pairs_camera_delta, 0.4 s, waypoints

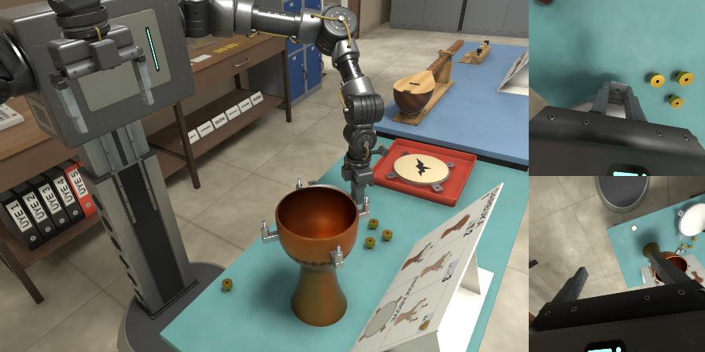R -243 -107 610, 10 82 57, 68 -47 56, 110. L 278 63 1124, 11 82 57, 18 54 -82, 26. Base. Camera 780, -10 -82 -57

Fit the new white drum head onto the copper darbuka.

R: position x=-1 y=+0 z=+0 rotation rx=+0.0 ry=+0.0 rz=+0.0 | L: position x=-39 y=-86 z=-103 rotation rx=+2.2 ry=+16.1 rz=+12.0 grip=-25 | base forward=+0 left=+0 turn_left=+0.0
